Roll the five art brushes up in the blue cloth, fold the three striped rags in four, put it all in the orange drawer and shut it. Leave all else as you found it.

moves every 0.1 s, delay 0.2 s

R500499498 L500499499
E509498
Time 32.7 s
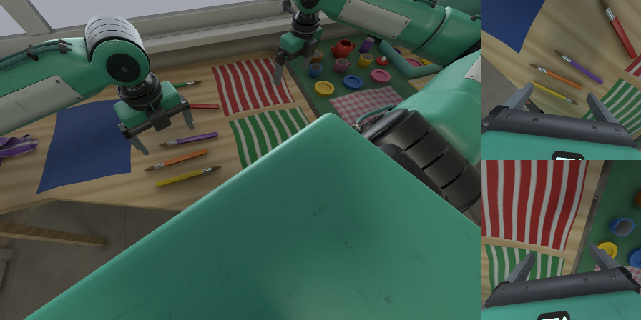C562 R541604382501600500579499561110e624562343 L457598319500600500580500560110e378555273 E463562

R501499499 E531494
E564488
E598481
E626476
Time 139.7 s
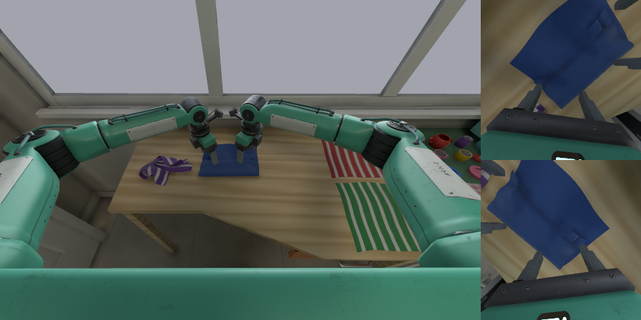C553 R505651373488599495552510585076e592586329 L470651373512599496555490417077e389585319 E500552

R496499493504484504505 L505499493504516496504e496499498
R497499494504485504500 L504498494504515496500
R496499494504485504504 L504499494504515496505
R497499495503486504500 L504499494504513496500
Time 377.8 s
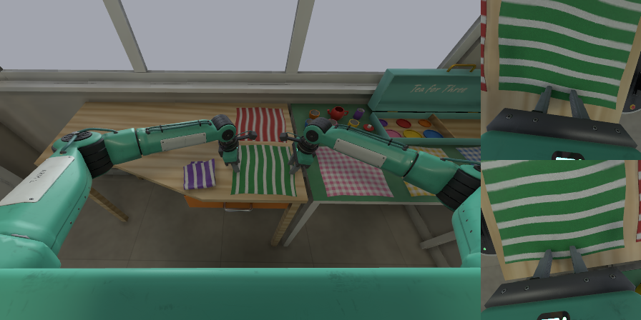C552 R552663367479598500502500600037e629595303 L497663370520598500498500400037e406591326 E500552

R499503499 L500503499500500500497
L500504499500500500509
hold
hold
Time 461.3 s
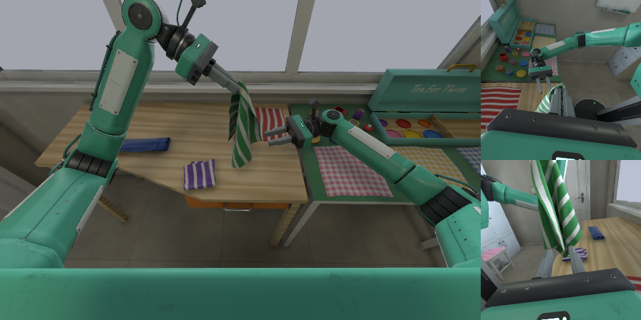C552 R521614362403509476476500597032e626608298 L499565356580558484480500402002e407600322 E500552

R487500496
R489500497
R490500498500500500497
R492500498
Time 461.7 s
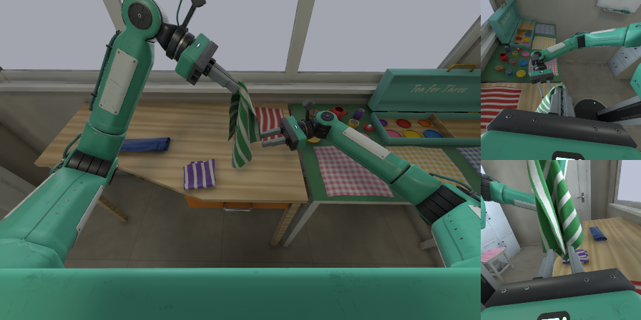C552 R517615361403509477476500597029e624608299 L499564356580558484480500402002e407599322 E500552

R494499498
hold
R499499499
hold
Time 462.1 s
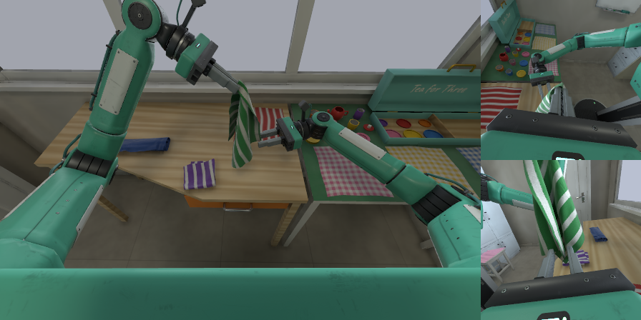C552 R514615360403509476476500597026e623609300 L499564356580558484480500402002e407599322 E500552

hold
R499499500500500500497
R498499500500500500494
R498499500
R498499500
hold
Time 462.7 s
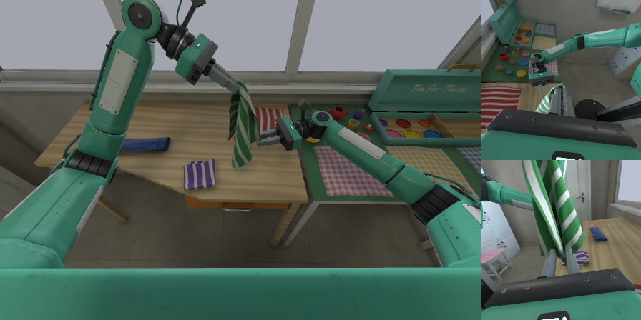C552 R514615361403508476476500597020e623609300 L499564356580558484480500402002e407599322 E500552

hold
R500499499500500500494
hold
R500500499501500500495
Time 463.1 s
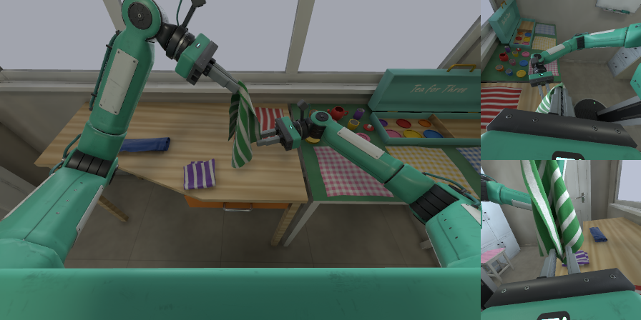C552 R514615361403508476476500597014e622609300 L499564356580558484480500402002e407599322 E500552

hold
R499499499500500500497
hold
hold
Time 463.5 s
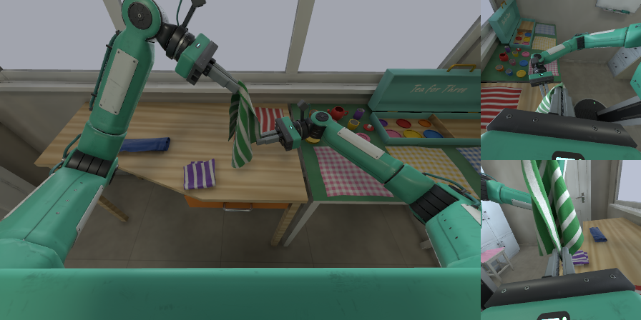C552 R514615361403509476476499597002e622609300 L499564356580558484480500402002e407599322 E500552

R500499499
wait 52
R502498500500501499500 L499500499
R504498501501501497500 L499501501500500499500
R506497501501501496500 L498502502
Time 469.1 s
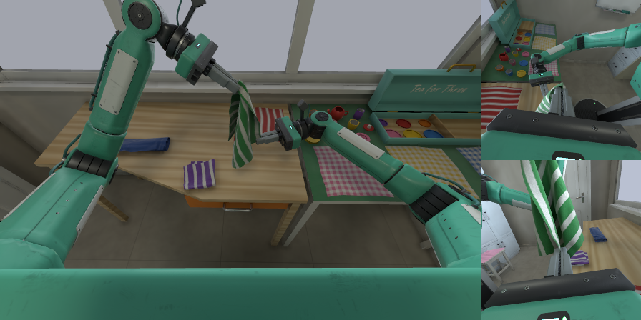C552 R514615361403509477477500597002e623609300 L499564356580558484480500402002e407600322 E500552

R506496502501501495500 L498503503500499499500
R507496502501501495500 L498504503
R508496503502501494500 L498504503500499499500
R510495504502502493500 L497505504500498499500
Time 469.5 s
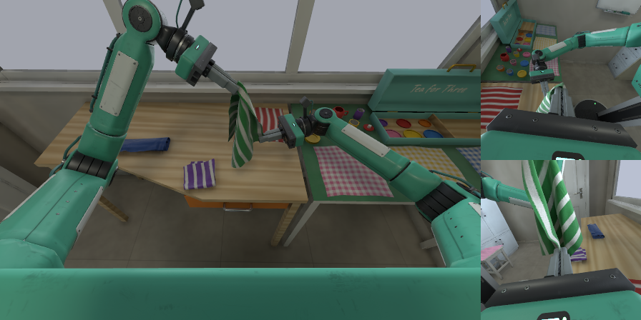C552 R517614363404516479478500598002e625605300 L498566358581557484481500402002e406601321 E500552

R511494504501502493500e508484504 L497505505500498498500
R511495504501502493500 L497505505
R511494505502502492500 L497506506500498499500
R511494505502502491500 L497506507500498499500
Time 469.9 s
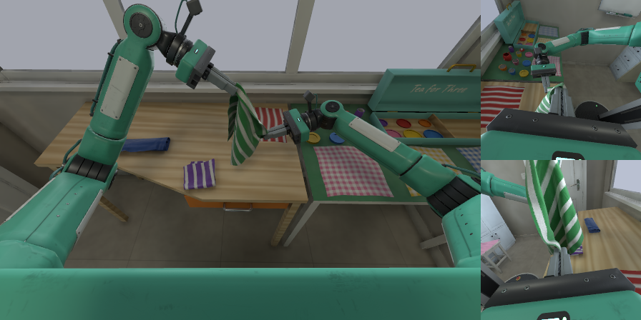C552 R521612364405525481481500598002e629599301 L497568360582555486483500401002e406603320 E500552

R512494505501502491500 L497506506500498498500
R512494505501502491500 L497507506500498498500
R511494505502501491500 L498507507500498499500
R511494505502501491500 L498507507500498499500
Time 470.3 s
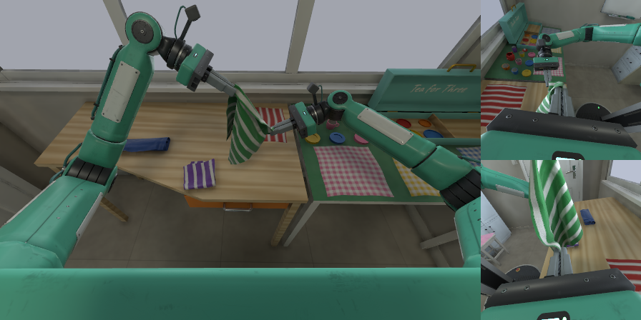C552 R526610367409537485484500599002e632593302 L496571363584553488486500401002e405605318 E500552

R512494505502502490500 L498507507500498499500
R511494505502502490500 L497508507500498499500
R510494505502502491500 L497507507500498499500
R510494506501502491500e501483506 L498507507500498499500
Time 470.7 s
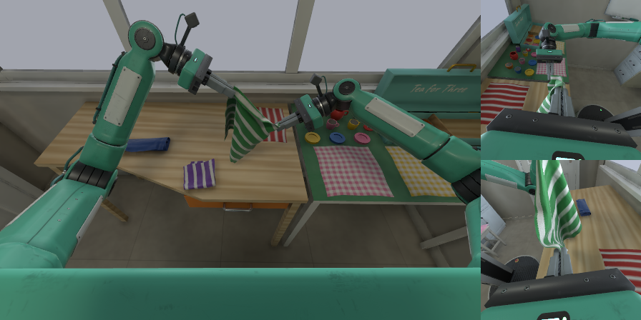C552 R531608369414550488486500599002e634587303 L496575366585552491489500401002e404607317 E500552

R510494506501502491500 L498507506500498499500
R509494506501502491500 L499507506500499499500
R508495505501502491500 L498507506500499499500
R508494505501501491500 L499507507500499499500
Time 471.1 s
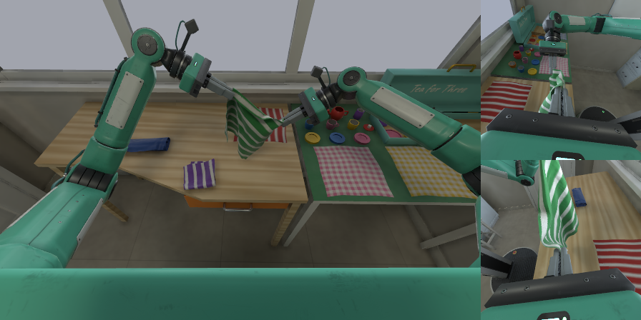C552 R535606372421560491488500599002e635580304 L495578369586551492491500400002e404609316 E500552

R507495505501501491500 L499507507500498499500
R506495506501502491500 L499507507
R507494506501502490500 L499508507500498499500
R507494507501502490500 L499509508
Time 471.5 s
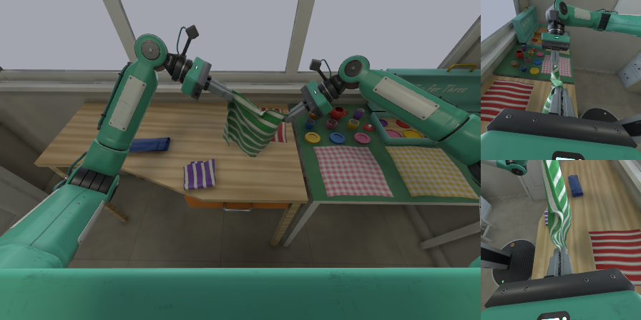C553 R538605375429570493491500600002e634575306 L495581373587550494493500400002e405610315 E500552

R507494507500501489500 L499510508
R507493507500502489500 L499510509501499500500
R507494507501502489500 L499510509500498499500
R507494507501502489500 L499509508500498499500
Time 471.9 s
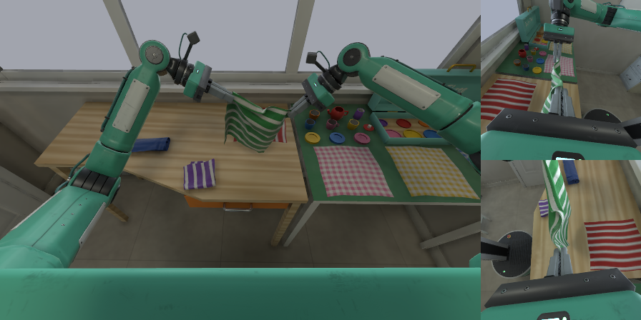C553 R541603378440580495493501600002e632570310 L495586377587549495495500400002e405611314 E500552

R507493508501501489500 L499509509500498499500
R507494508501502489500e490484511 L499510509
R506495507501502489500 L499510509500499500500
R506494506500502489500 L499509508501498500500
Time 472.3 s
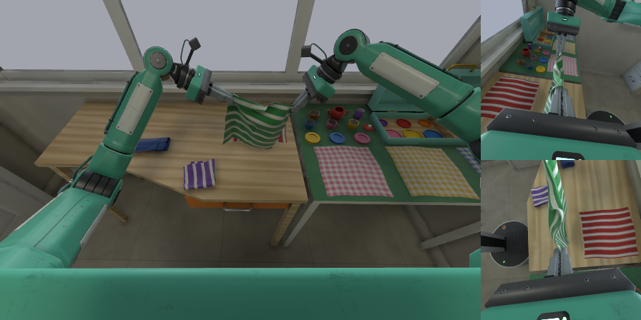C553 R545600382455589498496500600002e629564313 L495591381588548497497500400002e406613314 E500552

R506494506500501490500 L500508507
R505495506501501491500 L500508507500499499500
R505495506501501492500 L499508507500499499500
R504496505500501492500 L499507506
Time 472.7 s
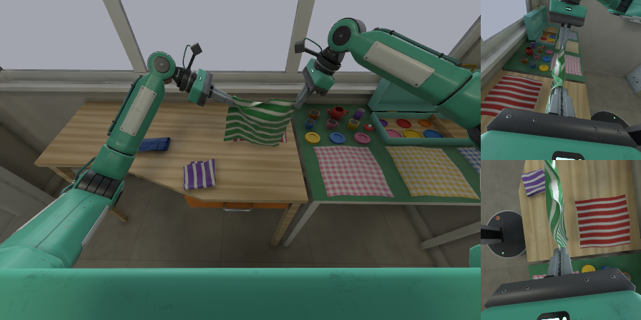C553 R547599385466594499497500600002e626559316 L495594385588548499499500400002e408614314 E500552

R504496504500501493500 L499505505500499500500
R503496503501501494500 L499504504500499500500
R502497502501501496500 L499503503
R501497501500501497500 L500502501
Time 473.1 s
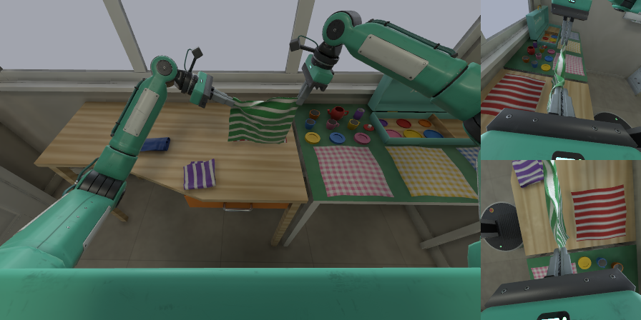C553 R549598387476597500499500600002e623556319 L494597387588547500500500400002e408614313 E500552

R501499500500501498500 L500501501
R500499500
hold
hold
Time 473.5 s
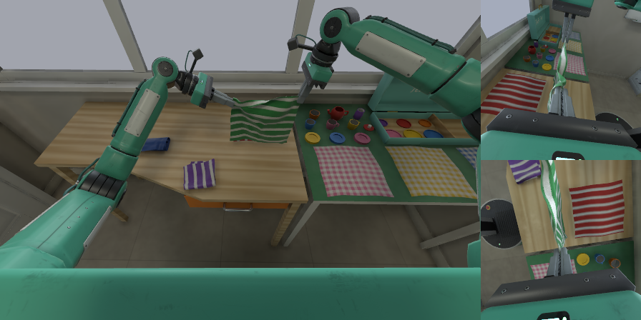C553 R549597388479598500500500600002e622555319 L494598388588547500500500400002e409614313 E500552

hold
hold
hold
hold
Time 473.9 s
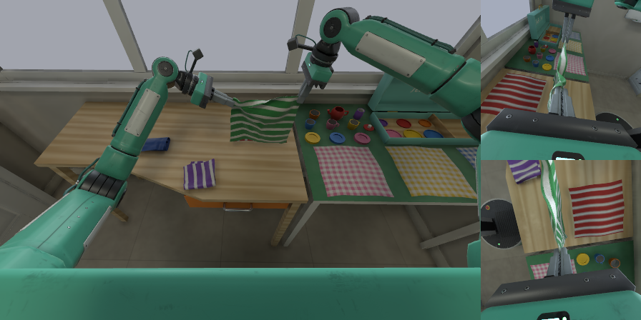C553 R549597388479598500500500600002e622555319 L494598388588547500500500400002e409614313 E500552

hold
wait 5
L499499499498499500500
L499499499496497500500
L500499499493496500500
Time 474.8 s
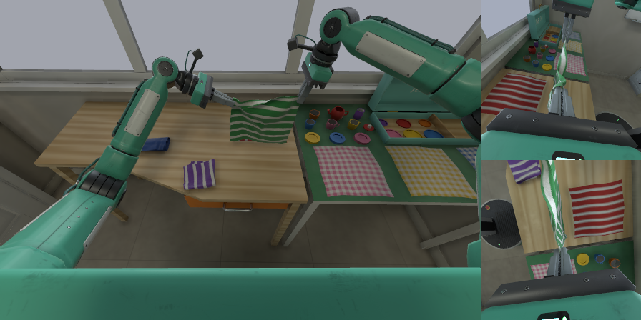C553 R549597388479598500500500600002e622555319 L494598388588547500500500400002e409614313 E500552

L500499498492496500500
L500498498491495500500
L499498499490494500500
L499499499488494500500
